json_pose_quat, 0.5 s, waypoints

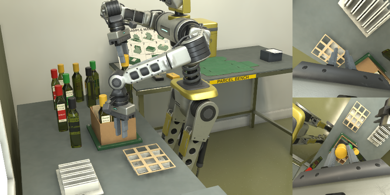R 348 148 1139, -15 14 -98, 65 76 0, 33. L 437 391 922, 0 0 -100, 52 -85 0, 22. Base. Camera 714 1587 1522, -28 -89 -35, -95 31 -3
{"right": {"position": [0.348, 0.148, 1.139], "rotation": [0.097, -0.343, -0.934, -0.038], "gripper": 0.033}, "left": {"position": [0.437, 0.391, 0.922], "rotation": [0.001, -0.963, -0.271, -0.001], "gripper": 0.022}, "base": [0.000, 0.000, 0.000]}

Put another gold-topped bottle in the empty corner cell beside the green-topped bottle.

{"right": {"position": [0.349, 0.147, 1.033], "rotation": [0.100, -0.344, -0.933, -0.034], "gripper": 0.023}}
